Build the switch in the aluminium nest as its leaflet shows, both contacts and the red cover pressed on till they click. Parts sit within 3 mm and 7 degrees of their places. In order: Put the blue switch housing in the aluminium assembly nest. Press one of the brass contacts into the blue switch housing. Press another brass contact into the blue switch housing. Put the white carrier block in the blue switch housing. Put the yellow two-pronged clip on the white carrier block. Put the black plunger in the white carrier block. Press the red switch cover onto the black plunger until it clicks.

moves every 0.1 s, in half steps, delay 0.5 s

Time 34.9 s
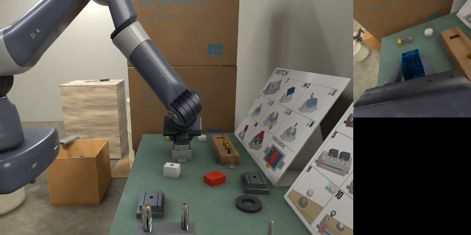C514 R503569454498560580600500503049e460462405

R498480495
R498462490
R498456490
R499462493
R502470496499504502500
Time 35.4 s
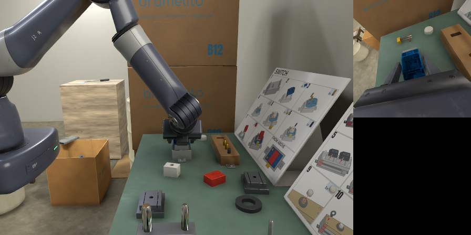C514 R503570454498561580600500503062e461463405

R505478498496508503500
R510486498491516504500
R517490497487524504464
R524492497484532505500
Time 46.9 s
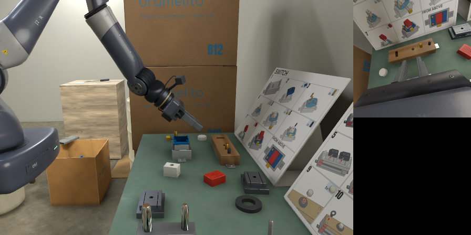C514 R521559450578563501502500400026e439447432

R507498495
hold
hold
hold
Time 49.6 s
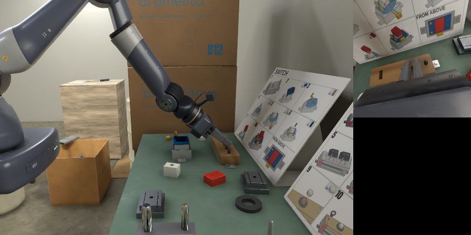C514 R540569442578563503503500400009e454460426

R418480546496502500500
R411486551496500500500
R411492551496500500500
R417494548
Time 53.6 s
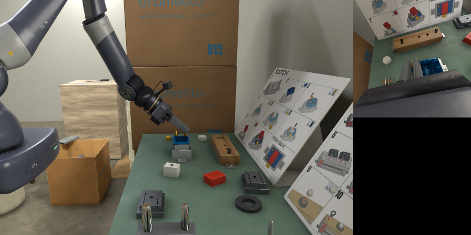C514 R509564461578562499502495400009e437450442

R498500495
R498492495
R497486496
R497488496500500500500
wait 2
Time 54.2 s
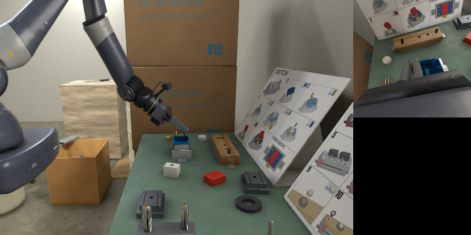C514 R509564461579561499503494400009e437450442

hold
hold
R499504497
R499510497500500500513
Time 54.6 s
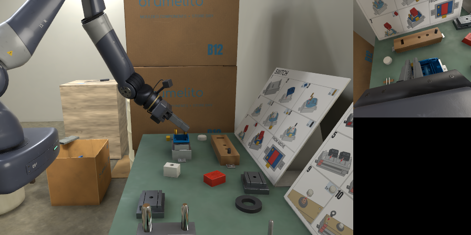C514 R509562461578563499503495400009e436449441

R499508497
hold
R498500499
hold
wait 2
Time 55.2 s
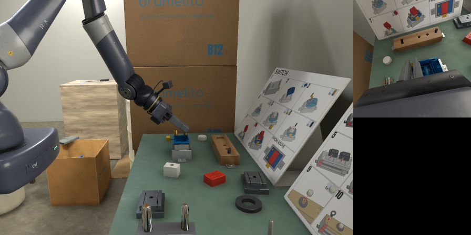C514 R509563461578563499503495400009e437450441

R499482497
R499468497
R497466496
R496476491500502500528
R489484468500506500500
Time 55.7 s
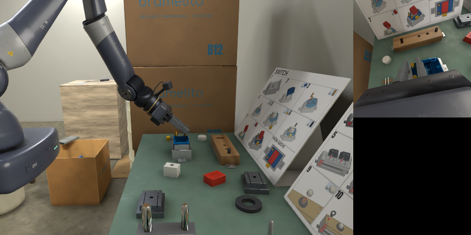C514 R509564460578563499503495400022e437450442

R482492442501510503500
R475498416503516504500
R469504397504522502500
R467508392504524502500
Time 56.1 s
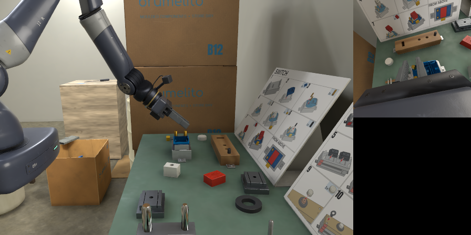C514 R508558460578563499502495400022e434446439

R467514392504522504500
R467520396504522504500
R471522407504520502500
R477520430502516501500
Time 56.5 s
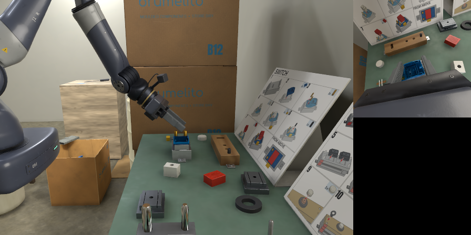C514 R505557449577564494495496400050e433443434

R484516452500512500500
R491510473
R496504487499502502500
hold
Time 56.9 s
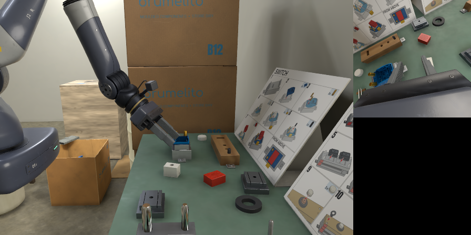C514 R498561423573566482477499403050e435441426

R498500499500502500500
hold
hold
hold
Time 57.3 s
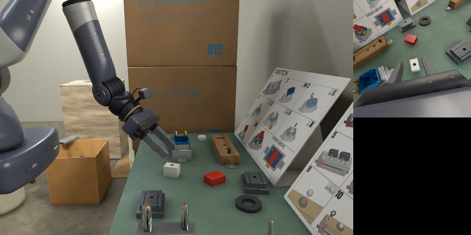C514 R495564414571566478470500405050e439443422

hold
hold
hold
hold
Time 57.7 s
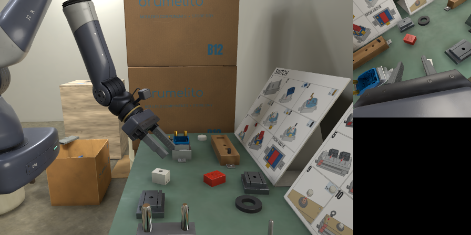C514 R495565414571567477469499405050e439443422

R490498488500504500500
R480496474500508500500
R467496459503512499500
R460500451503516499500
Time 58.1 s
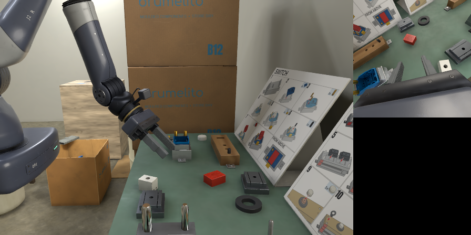C514 R495565414571567477469499405050e439443422

R464500457500516500500
R473500469500512500500
R485500481500506500500
R491500491
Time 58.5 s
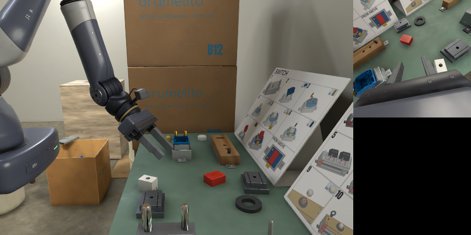C514 R492564410570567474466500406050e438442421

R497500496500502500500
hold
R498498499
R498498499
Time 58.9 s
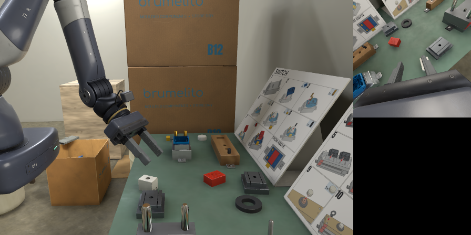C514 R486564403567567469457501410050e438441419

hold
hold
hold
hold
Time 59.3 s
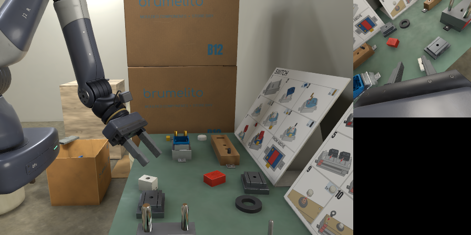C514 R485565402567567467456501410050e438442418

hold
R500500500
hold
R498500499
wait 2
R491498482500498500500
R485498468500498500490
R489514465500498500500
R496534473
R502544483
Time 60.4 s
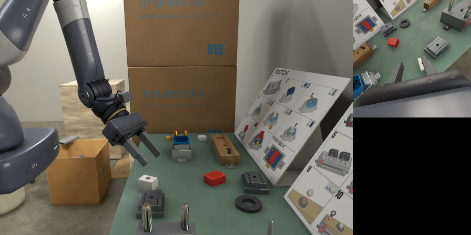C514 R485565402567567467456501410050e438442418

R504542493
R501526498
hold
R498500499
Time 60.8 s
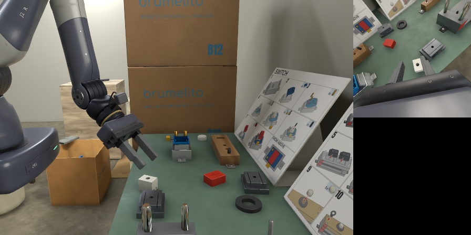C514 R483565397567567468457501410044e440442414

R498500499500500500460
hold
hold
hold
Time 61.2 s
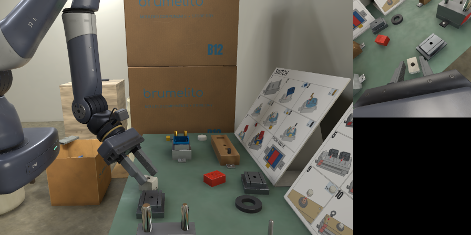C514 R484574394567567468457500410040e450451414

hold
hold
R501480498
R500460500
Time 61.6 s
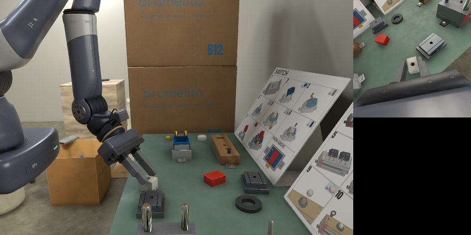C514 R484574394567567468457500410031e450451414

R499448506500498500500
R503444517498496499500
R506454532498492499500
R507468544499490502500
R507482539499490502500
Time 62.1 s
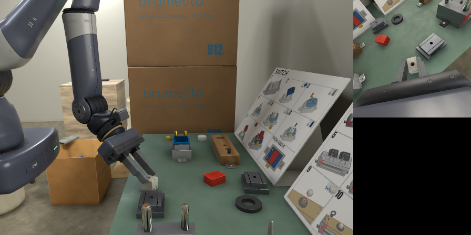C514 R484572394567567468457500410026e448449414

R508488533500490500500
R509490545500488500500
R513488567498484499500
R517490590498480499500
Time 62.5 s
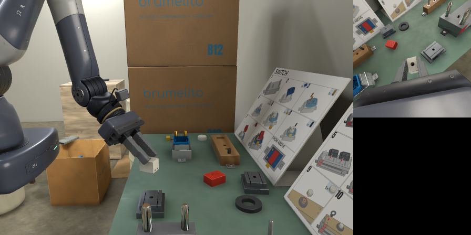C514 R484562398568567470460500408026e436439414

R519494604497476501500
R520496611497474501500
R520498611499472502500
R517498603499474502500
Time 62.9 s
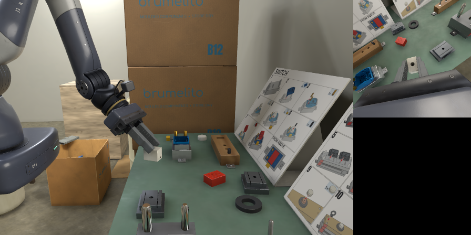C514 R486559408570567475467499405026e431436418

R516498591500478500500
R512500569500484500500
R507500544500488500500
R503498524
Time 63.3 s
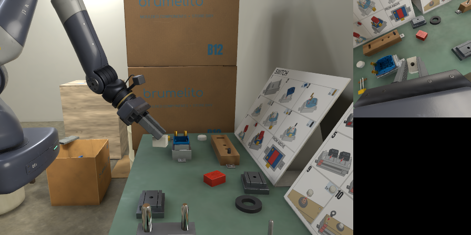C514 R490557430573567485484496401026e428437427

R502498510
hold
hold
hold
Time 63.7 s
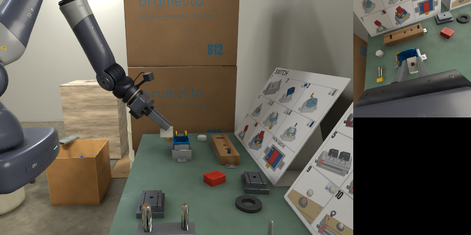C514 R493557450574567496499495400026e427439434

hold
hold
hold
hold
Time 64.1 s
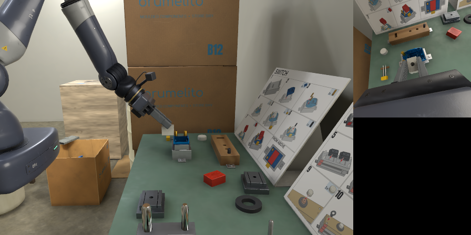C514 R494557453574567498502495400026e426439435

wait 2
R514498498
R530498497
R544498498500498500500
R545498500
R532504498497500501500
R516512499
R505514498
R499514497
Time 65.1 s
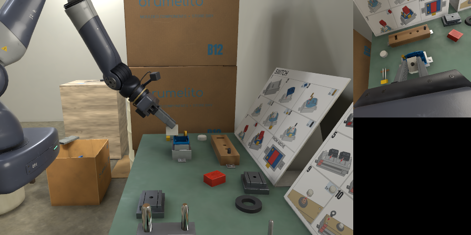C514 R498557453574567498502495400026e428440435

R497514496
R499514497
R499514497
R499512497
